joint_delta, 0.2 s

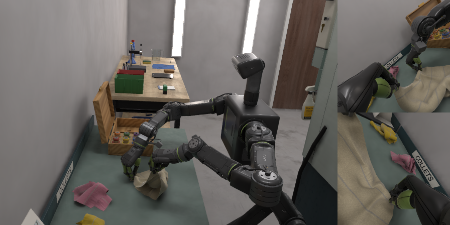R joints 76 12 -84 80 -120 62 -150, 539 71 20, -5 -5 -100, 75 66 -7, 0, tips 14 42 125, 24 50 126, 5 45 124, -10 41 57, -22 42 51. L joints 81 79 -83 138 -136 49 -119, 442 212 142, 31 -18 -93, -90 25 -35, 0, tips 14 -42 124, 23 -45 124, 6 -46 125, -10 -43 56, -22 -42 51. Torso joints 397. Base. Camera 484 1286 792, -7 -93 -35, -100 5 7

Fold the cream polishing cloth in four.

R502514503529479500534500t505535482i495483492m499488492r500501500l501499500 L500500500500499500501500t505469483i496514493m498515490r500500500l500500500 B500500500
